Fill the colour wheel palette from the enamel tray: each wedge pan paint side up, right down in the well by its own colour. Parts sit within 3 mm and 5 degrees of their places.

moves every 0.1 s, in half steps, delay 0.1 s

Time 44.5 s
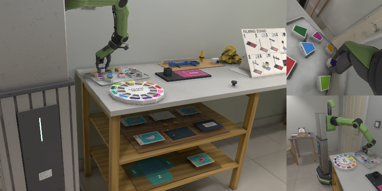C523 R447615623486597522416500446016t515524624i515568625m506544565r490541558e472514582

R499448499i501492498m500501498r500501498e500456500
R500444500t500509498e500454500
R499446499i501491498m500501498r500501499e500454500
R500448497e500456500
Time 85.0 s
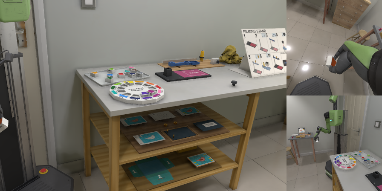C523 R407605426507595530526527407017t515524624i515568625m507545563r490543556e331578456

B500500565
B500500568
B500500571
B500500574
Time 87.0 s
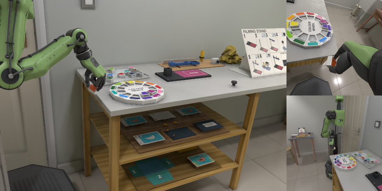C523 R457605521474595517596527493017t515524624i515568625m507545563r490543556e402578459

B500500583
B500500581
B500500578
B500500575
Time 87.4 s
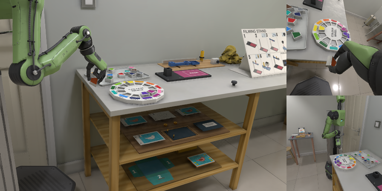C523 R452605540471595511595527514017t515524624i515568625m507545563r490543556e413578469

B500500572
B500500570
B500500566
B500500562
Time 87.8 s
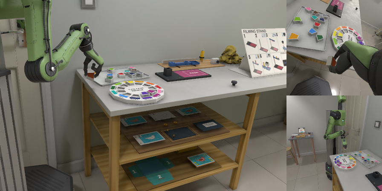C523 R444605557470595504590527534017t515524624i515568625m507545563r490543556e420578480

B500500558
B500500554
B500500551
B500500546
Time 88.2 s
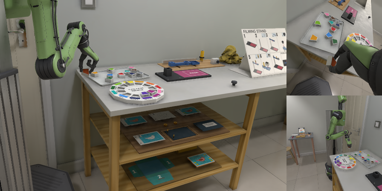C523 R433605571469595499582527550017t515524624i515568625m507545563r490543556e424578489

B500500542
B500500537
B500500533
B500500528
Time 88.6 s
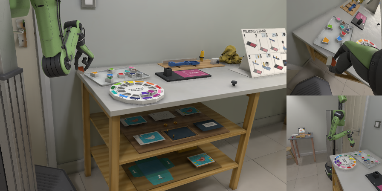C523 R427605578470595496577527558017t515524624i515568625m507545563r490543556e426578496

B500500523
B500500518
R501500499 B500500513
B500500508
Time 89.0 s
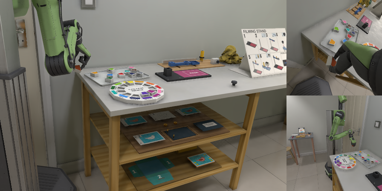C523 R422605582470595494573527563017t515524624i515568625m507545563r490543556e427578500

hold
hold
R503500500499500499500
R524504499499498493500
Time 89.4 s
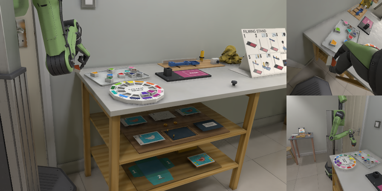C523 R421605582470595493572527564017t515524624i515568625m507545563r490543556e427578500

R550506497498494483500
R575508492496490476500
R592510493494488470500
R599510492492488469500
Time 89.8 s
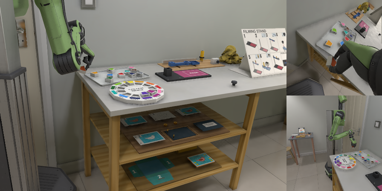C523 R434607581484598490572519567017t515524624i515568625m507545563r490543556e442572499

R602506492492488469500
R602504492492488469500
R603502493491488470500
R602500494492488471500
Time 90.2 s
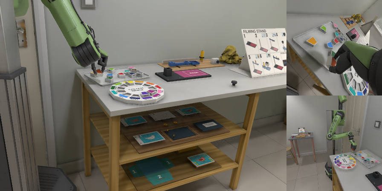C523 R456608579508598484569507572017t515524624i515568625m507545563r490543556e461560498

R602498494491488473500
R602500494491488473500
R603500493489488474500
R602498492489488477500
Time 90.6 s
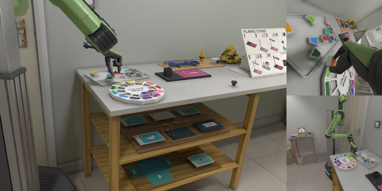C523 R479608578528594479562499578017t515524624i515568625m507545563r490543556e475546500

R602500492491488479500
R601502490489488480500
R597502489489490483500
R580504488490492487500
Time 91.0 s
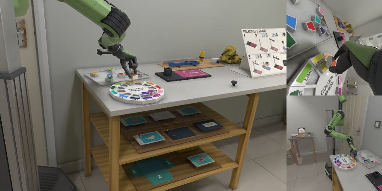C523 R501609576544586475555496584017t515524624i515568625m507545563r490543556e484532503

R560506490492494491500
R536504494
R517500495
hold
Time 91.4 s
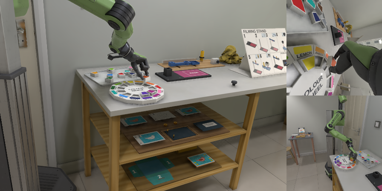C523 R512610574550583473552497586017t515524624i515568625m507545563r490543556e486528505

R500498500499500499500
hold
R500500500500500500500
R500500500
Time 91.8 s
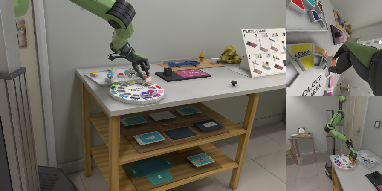C523 R513610574550582472552497586017t515524624i515568625m507545563r490543556e486529505

hold
hold
R500504497
R502508493499502501500
R502514493500502503500
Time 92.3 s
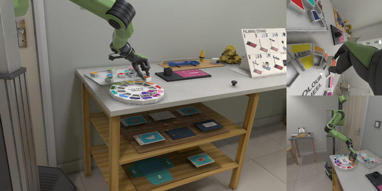C523 R513611573549582472552498585017t515524624i515568625m507545563r490543556e485529504

R500518497501500504500
R500520500501500504500
R501520501501500504500
R500518500501500504500
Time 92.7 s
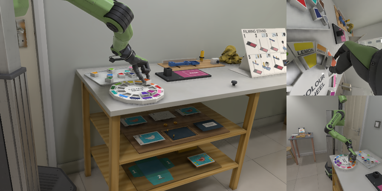C523 R513615573547584472553499585017t515524624i515568625m507545563r490543556e483533503

R500514500t501511497i502490498
R501508499501500501500t500504499i500497499
R501506501t500499500i500501500
Rt500498500i500502500
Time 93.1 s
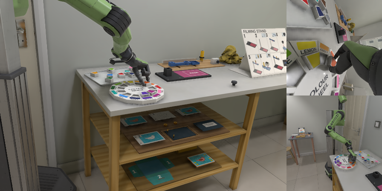C523 R513617573545585473552499585018t515523624i515569625m507545563r490543556e482535502

Rt500497500i500503500
R500500500500500500500t500496500i500504500
Rt500495500i500506500m500499505r500498504
Rt500497500m500500506r500497506
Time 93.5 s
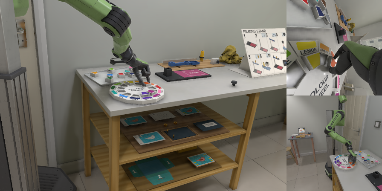C523 R513617573545585473552499585025t515519624i515574625m507544564r490543556e482536502

Rm499500506r500498507
R499496499m499500506r500499506
R497486500500500497500m500499505r500500504
R497474506499500496500r500500503
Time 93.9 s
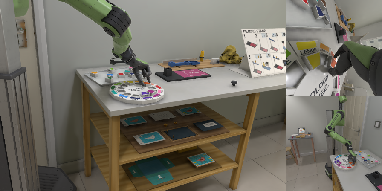C523 R513616573546585473552499585028t515517624i515577626m506544572r490541564e483534502

R494468522500496494500m500500502
R487470542500494494500
R480476569503492497500
R475486587504490502500
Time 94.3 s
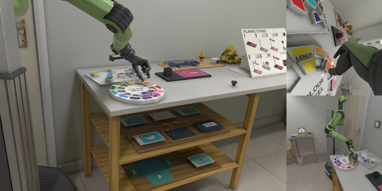C523 R511610581550583476549496587028t515517624i515577626m506543574r490541566e482537505

R473492597504488502500
R473496600503486503500
R472496601504486504500
R470496600504486504500
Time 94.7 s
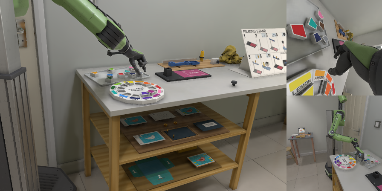C523 R505610603549585482541496591028t515517624i515577626m506544574r490541566e471555516

R469498601503486506500
R469500601500486506500
R467498602500486506500
R467498600500486506500
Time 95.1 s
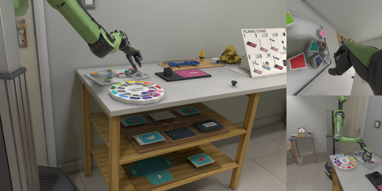C523 R499610621547587486533497594028t515517624i515577626m506544574r490541566e460565534

R465500599501486507500
R466504595498486507500
R470508576498488507500
R476514553500492506500
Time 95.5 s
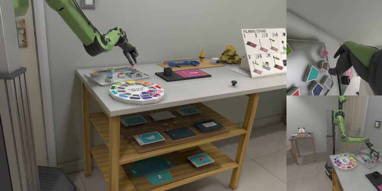C523 R491610642544589490524499597028t515517624i515577626m506544574r490541566e451566553

R485512531
R492506515501498501500
R496504504500498500500
R497502500
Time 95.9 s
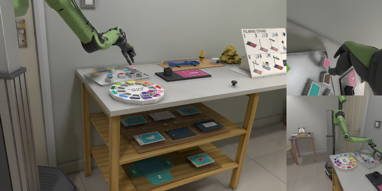C523 R488612648542590491520500598028t515517624i515577626m506544574r490541566e448566557

hold
hold
R499514499
R499526499501500501500
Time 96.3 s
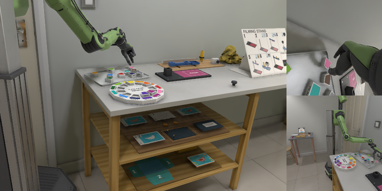C523 R488613648542590491520500598028t515517624i515577626m506544574r490541566e448566557

R499530499
R499526499499498501500
R500518500
R500510500501500501500t500504500i500495500
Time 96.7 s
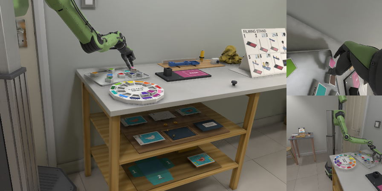C523 R488619648542591491519500598028t515517624i515577626m506544574r490541566e447566557

R500506500t500508500i500491500
Rt501505499i501495499m500500499r500500499
Rt500502500i500497500m500500501r500499500
Rt500499500i500498500
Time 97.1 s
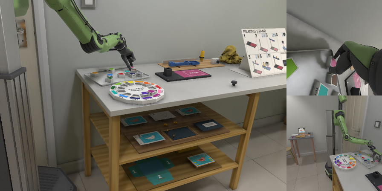C523 R488620648541591492520500598019t515522624i515571625m506543574r490540565e447566557

Rt500505499i500493499m500500499
Rt501511498i501488497m500500497r500500497
Rt501514497i502485496
Ri502487497m500500497r500500497
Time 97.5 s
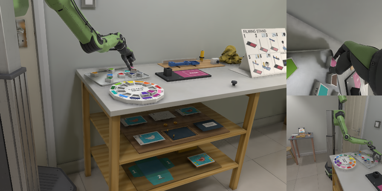C523 R488620648541591492520500598017t515523624i515568625m506543572r490540564e447566557

Rt501514497i502487497m500500497r500500497
R500492500m500500497e500492500
R500480500m500500497r500500497e500480500
R500466500m500500497r500501497e500466500
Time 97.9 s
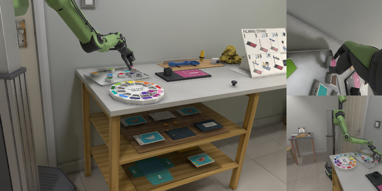C523 R488617648541591492520500598017t515524624i516568625m506544568r490540560e447564557

R500454500e500458500
R500444500m500500497r500501498e501454499
R500444500e501454499
R499450499m500500497r500501498e501456499
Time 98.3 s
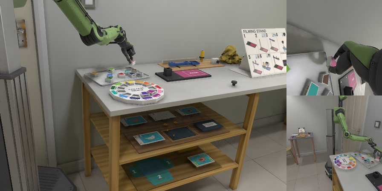C523 R488607648541591492520499598017t515524624i516568625m506544565r490541558e447555557

R500454500e500456500
R501456499e500456500
R500456500m500502499r500501499e500456500
R500456500e500456500
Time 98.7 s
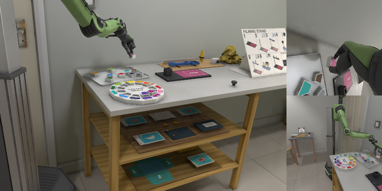C523 R488597648541591492520500598017t515524624i516568625m506544563r490542556e447545557

R500454500e500456500
R500454500e500456500
R500460500e499456501
R500472500e497460503
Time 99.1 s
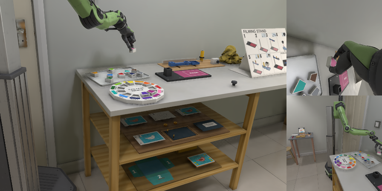C523 R488588648541591492520500598018t515524624i516568625m506545562r490543556e447536557

R500486500e499476501
hold
hold
hold
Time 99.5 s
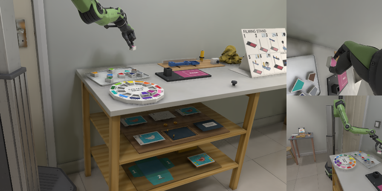C523 R488586648541591492520500598018t515524624i516568625m506545562r490543556e447533558

hold
R512504478499508501500
R528510454498518504500
R542518433497528506500
